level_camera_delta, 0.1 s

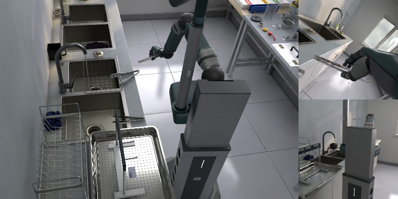R 104 1271 1705, -23 93 28, -27 -34 90, 17, tips 15 29 125, 25 59 126, 6 63 125. Base. Camera 1376, 5 71 70, 100 -7 0

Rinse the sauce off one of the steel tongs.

R501500501500500500485t501503499i499497499m500499501 B544498445
